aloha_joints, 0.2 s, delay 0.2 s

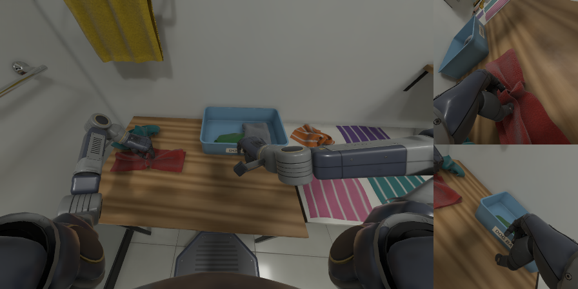R joints 50 101 -105 136 37 -60 92, 394 -93 167, 15 11 -98, 95 26 17, 28, tips 15 17 124, 15 76 125, 6 44 74, -10 40 66, -21 39 59. L joints 50 49 -43 59 70 -104 -95, 488 329 26, 0 -2 -100, -3 100 -2, 8, tips 15 -31 124, 16 -64 125, 7 -45 63, -10 -43 56, -22 -42 51. Torso joints 500. Base. Head 0 52. Camera 108 0 614, 61 0 -79, 0 -100 0
[0.876, 0.861, -0.754, 1.027, 1.224, -1.809, -1.658, 0.09, 0.015, -0.031, 0.124, 0.016, -0.064, 0.125, 0.007, -0.045, 0.063, -0.010, -0.043, 0.056, -0.022, -0.042, 0.051, 0.870, 1.756, -1.828, 2.374, 0.640, -1.048, 1.611, 0.29, 0.015, 0.017, 0.124, 0.015, 0.076, 0.125, 0.006, 0.044, 0.074, -0.010, 0.040, 0.066, -0.021, 0.039, 0.059, 0.500, 0.000, 0.000, 0.000, 0.000, 0.908]

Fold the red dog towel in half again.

[0.877, 0.872, -0.746, 1.048, 1.233, -1.831, -1.633, 0.00, 0.016, -0.047, 0.119, 0.018, -0.048, 0.120, 0.007, -0.045, 0.063, -0.011, -0.043, 0.056, -0.021, -0.041, 0.052, 0.928, 1.725, -1.820, 2.374, 0.638, -1.028, 1.550, 0.29, 0.015, 0.017, 0.124, 0.015, 0.076, 0.125, 0.006, 0.044, 0.074, -0.010, 0.040, 0.067, -0.022, 0.039, 0.059, 0.501, 0.000, 0.000, 0.000, 0.001, 0.908]
